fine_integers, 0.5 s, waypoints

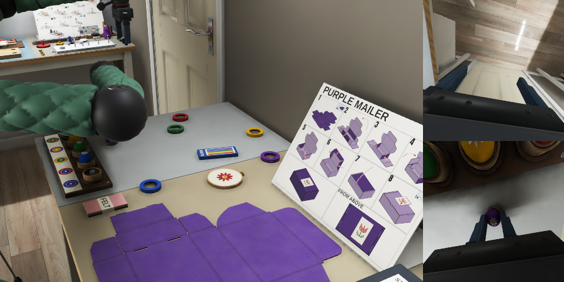R 612 -55 25, 0 0 -100, 0 100 0, 29. L 810 416 232, 0 0 -100, 0 100 0, 110. Base. Camera 321 -1417 647, 39 81 -43, 90 -44 -1
61157,-5538,2451,60,-31396,17,2891,81019,41627,23228,6,-31397,13,11000,0,0,0

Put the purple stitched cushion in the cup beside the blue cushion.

60560,-6572,7281,59,-31397,13,2512,81014,41607,23234,5,-31406,-2,11000,0,-1,2
